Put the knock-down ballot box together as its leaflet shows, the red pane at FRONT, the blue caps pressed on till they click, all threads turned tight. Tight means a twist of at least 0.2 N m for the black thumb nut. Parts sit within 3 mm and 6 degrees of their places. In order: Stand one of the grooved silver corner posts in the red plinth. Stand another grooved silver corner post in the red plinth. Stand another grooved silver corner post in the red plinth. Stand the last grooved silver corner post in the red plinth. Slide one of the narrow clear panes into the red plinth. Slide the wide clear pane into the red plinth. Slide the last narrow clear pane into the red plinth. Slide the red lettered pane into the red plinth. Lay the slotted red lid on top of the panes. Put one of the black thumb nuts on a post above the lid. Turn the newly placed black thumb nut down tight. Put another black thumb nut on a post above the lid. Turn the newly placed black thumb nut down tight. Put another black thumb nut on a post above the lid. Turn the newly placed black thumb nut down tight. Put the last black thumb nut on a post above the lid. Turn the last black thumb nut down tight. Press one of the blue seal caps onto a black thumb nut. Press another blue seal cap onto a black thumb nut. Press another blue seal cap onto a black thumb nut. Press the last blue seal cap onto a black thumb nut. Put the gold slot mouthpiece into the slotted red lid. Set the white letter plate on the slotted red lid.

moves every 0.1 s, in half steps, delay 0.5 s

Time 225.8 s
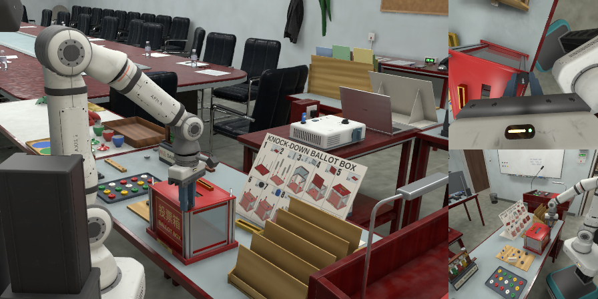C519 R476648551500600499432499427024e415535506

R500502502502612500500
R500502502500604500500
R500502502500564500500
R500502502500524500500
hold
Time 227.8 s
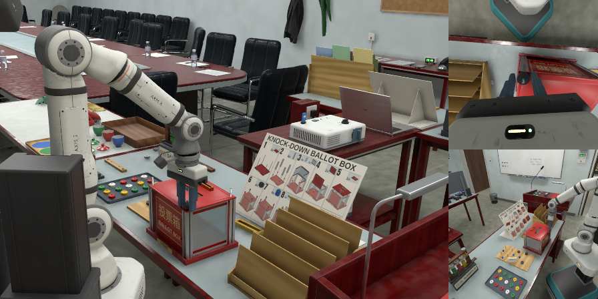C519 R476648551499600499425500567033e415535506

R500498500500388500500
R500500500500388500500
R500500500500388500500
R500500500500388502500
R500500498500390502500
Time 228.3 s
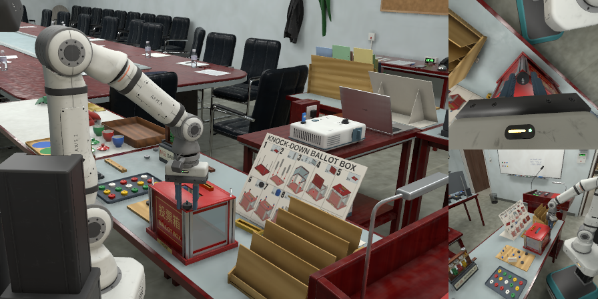C519 R476648552499600499400499491033e415535506

R502500500500390500500
R500500500500388500500
R500500500500388500500
R500500500500388500500
R500500500500388500500
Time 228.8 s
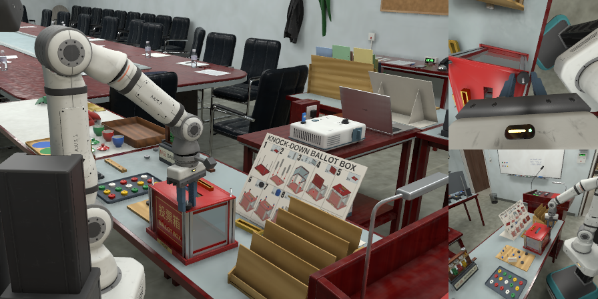C519 R476648552499600500458499409033e415535506

R500500500500388500500
R500500500500388500500
R500500500500388500500
R500500500500388500500
R500500500500388500500
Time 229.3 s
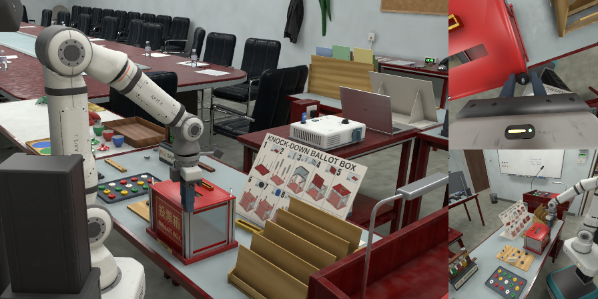C519 R476648552499600500558500418033e415535506

R500500500500388500500
R500500500500388500500
R500500500500390500500
R500500500500390500500
R500498500500388500500
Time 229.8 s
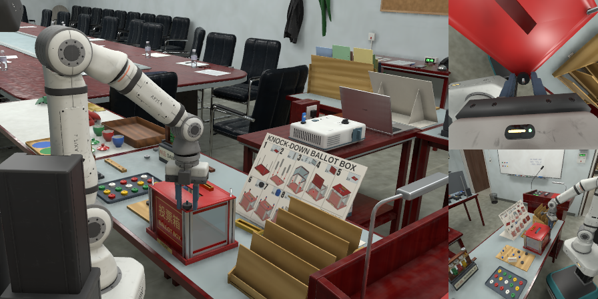C519 R476648552499600500600501509033e415535506

R500498500502388500500
R500500500502388500500
R500500500500392500500
R500500500500426500500
R500500500500470500500
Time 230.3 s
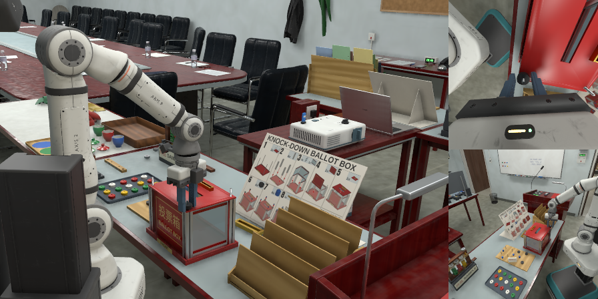C519 R476648552499600499542501591033e415535506

hold
hold
R500500500500500500467
hold
hold
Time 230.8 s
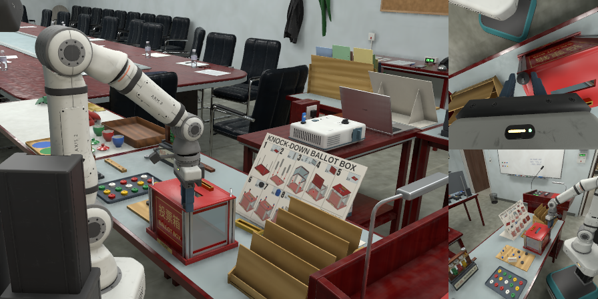C519 R476648552499600500459500591033e415535506

hold
hold
hold
R500500500500518500500
R500500500500560500500
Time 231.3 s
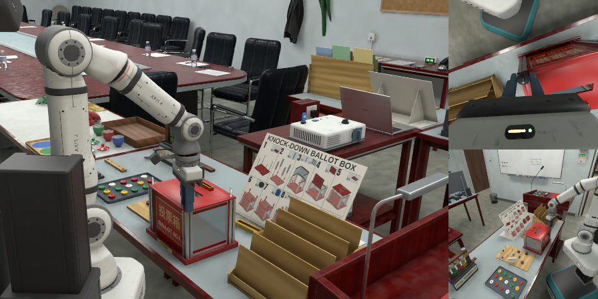C519 R476648552499600500458500591026e415535506

R500500500500596500500
R500500500500610500500
R500500500500612500500
R500500500500612500500
R500500500500612500500
R500500500500612500500
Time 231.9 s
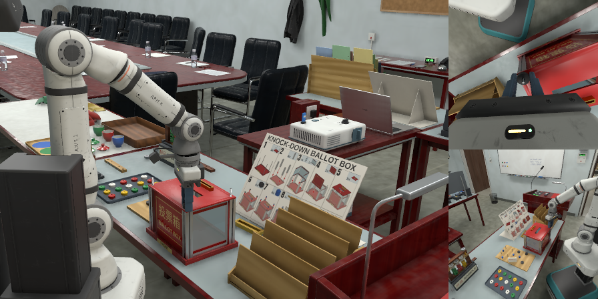C519 R476648552499600500487500599026e415535506

R500500500500612500500
R500500500500612500500
R500500500500612500500
R500500500500612500500
R500500500500612500500
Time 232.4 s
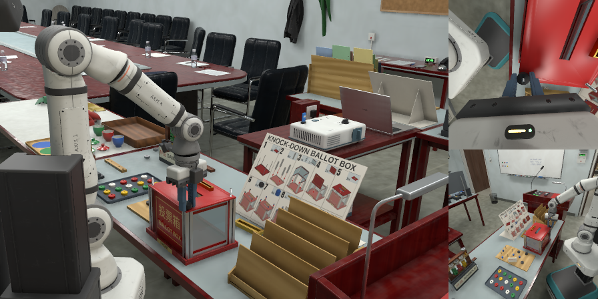C519 R476648552499600500579501561026e415535506

R500500500500612500500
R500500500500612500500
R500500500500610502500
R498500500500610502500
R498500500500612500500
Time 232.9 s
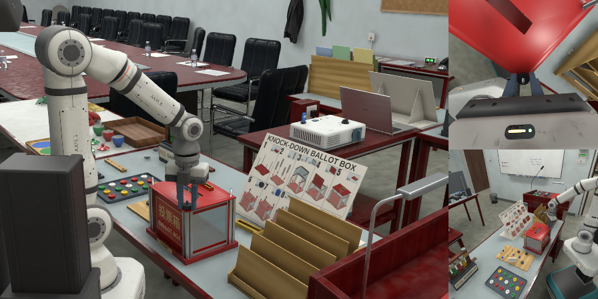C519 R476648552500600500592500462026e415535506

R498500500500612500500
R498500500500612500500
R498500500500612500500
R498500500500612500500
R498500500500606500500
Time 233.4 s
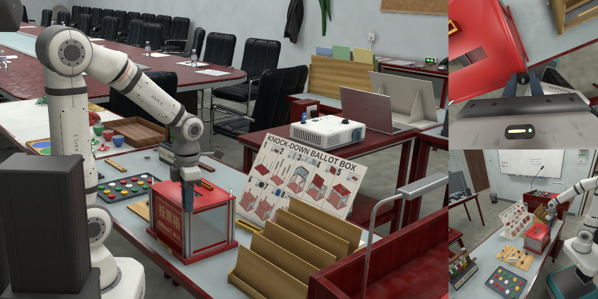C519 R476648552499600500514500401026e415535506

R498500500500590500500
R500500500500578500500
R500500500500572500500
R500500500500564500500
R500500500500544500500
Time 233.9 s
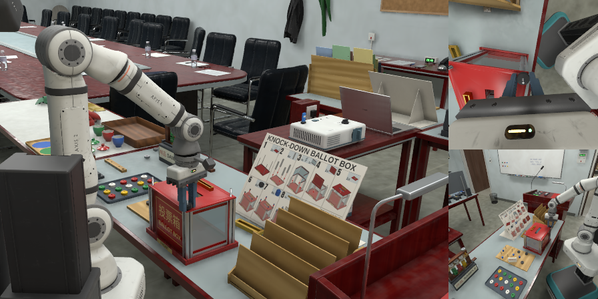C519 R476648551500600499422499438026e415535506

R500500500500530500500
R500500500500526500500
R500500500500526500500
R500500500500498500500
hold
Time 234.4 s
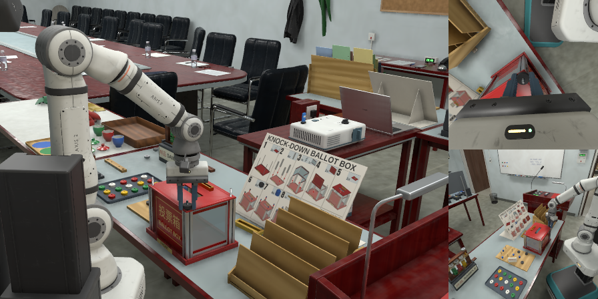C519 R476648552499600499400499499024e415535506

hold
hold
hold
R500500500500504500500
R500500500500508500500
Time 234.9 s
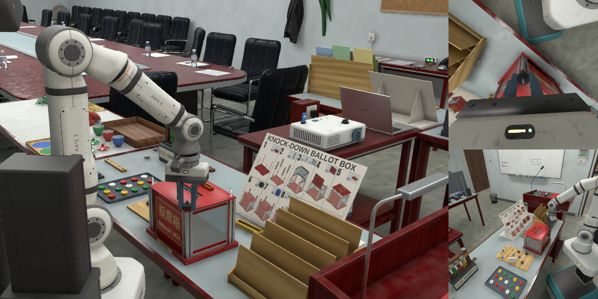C519 R476648552499600499401499511024e415535506

R500500500500508500500
R500500500500506500500
hold
hold
R500500500500502500518
hold
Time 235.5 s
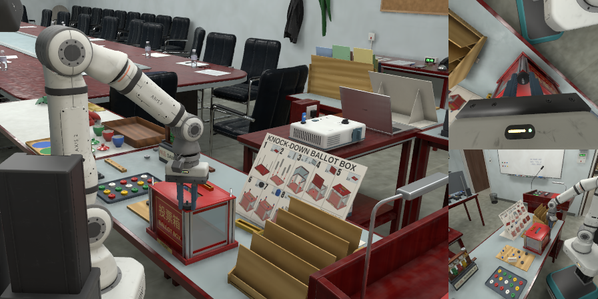C519 R476648552499600499401499513024e415535506

hold
hold
hold
hold
R500484500
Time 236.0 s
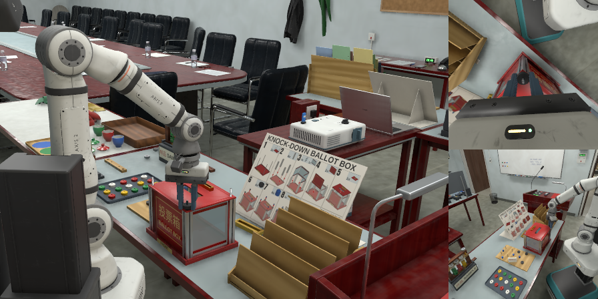C519 R476648552499600499401499514024e415535506

R500458500
R498446504500494500500
R498450510500484500500
R497460524500476500500
R494466542500472500500
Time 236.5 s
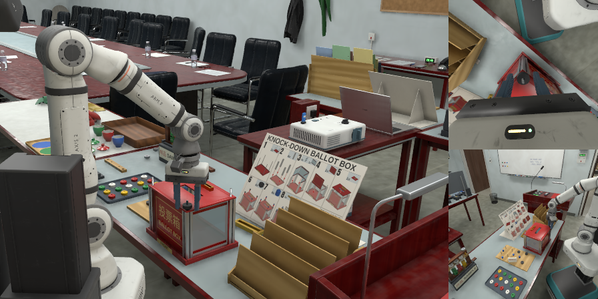C519 R476647552499600499401499515042e415535506

R491470564500470502500
R490474589500468502500
R488478603500470500500
R486480607500474500500
R486482609502476502500
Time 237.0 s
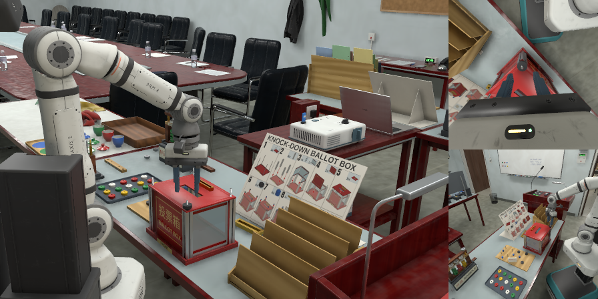C519 R475635557500600499400500499042e411536503

R487486611502478502500
R486492609500476500500
R486500609502470500500
R488510605502464502500
R490520598502462502500
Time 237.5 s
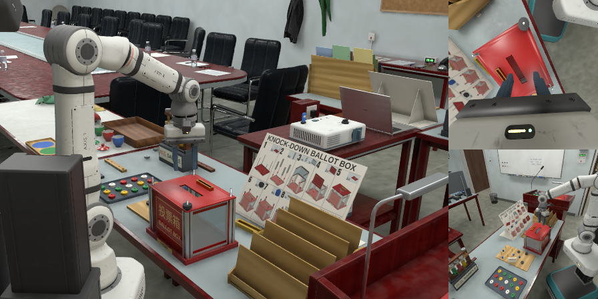C519 R472629583499600499404499472042e421536514

R490534591502462500500
R489546581502462500500
R493560568502462500500
R494574560500462500500
R494586550500462500500
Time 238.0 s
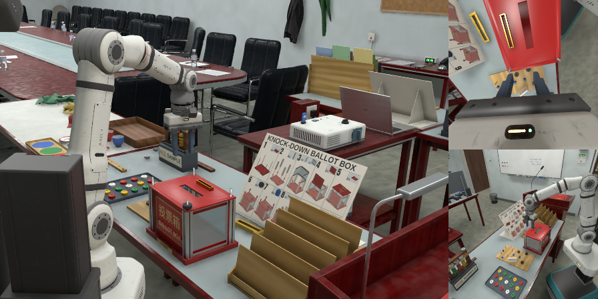C519 R468630612499600499416499446042e430539534

R496596540502464500500
R497602528502466500500
R497606518502466500500
R498602512502470500500
R498590504500478500500
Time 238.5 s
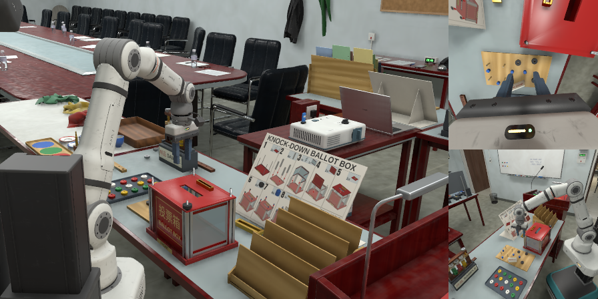C519 R465647630500600498441498420042e435548553

R500562502500486500500
R500528500
hold
hold
hold
